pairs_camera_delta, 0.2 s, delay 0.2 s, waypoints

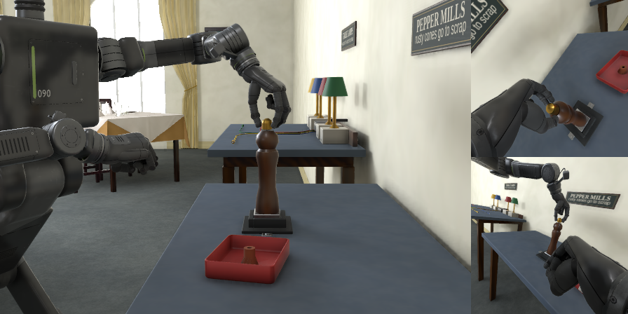R -201 30 1133, 23 65 72, 80 -55 24, 0, tips 21 44 80, 17 48 124, 6 43 75, -10 41 66, -22 39 60. L 76 -84 1256, 1 99 14, -88 -6 47, 29, tips 15 -25 124, 24 -69 125, 6 -69 125, -10 -40 64, -21 -39 58. Base. Camera 355, -1 -99 -14

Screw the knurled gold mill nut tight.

R: position x=+1 y=+0 z=+0 rotation rx=+0.0 ry=+0.0 rz=+0.1 thumb thumb_x=+0 thumb_y=+0 thumb_z=+0 index index_x=-1 index_y=+0 index_z=+0 middle middle_x=+0 middle_y=+0 middle_z=+0 ring ring_x=+0 ring_y=+0 ring_z=+0 little little_x=+0 little_y=+0 little_z=+0 | L: position x=+1 y=+1 z=+0 rotation rx=-0.3 ry=-52.5 rz=-7.4 grip=+1 thumb thumb_x=+0 thumb_y=+0 thumb_z=+0 index index_x=+0 index_y=+0 index_z=+0 middle middle_x=+0 middle_y=+0 middle_z=+0 ring ring_x=+0 ring_y=+0 ring_z=+2 little little_x=+0 little_y=+0 little_z=+1 | base forward=+0 left=+1 turn_left=+0.0
